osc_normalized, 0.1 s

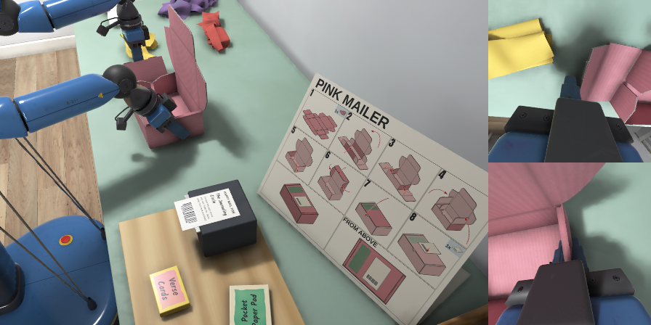R 525 -102 27, 57 4 -82, 7 -100 0, 13. L 478 254 43, 1 -9 -100, 7 -99 10, 0. Base. Camera 380 -968 713, 25 69 -68, 94 -35 0

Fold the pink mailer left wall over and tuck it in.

[0.000, 0.000, 0.000, 0.000, 0.000, 0.000, 0.92, 0.013, -0.117, 0.107, -0.036, -0.012, 0.000, 1.00, 0.000, 0.000, 0.000]
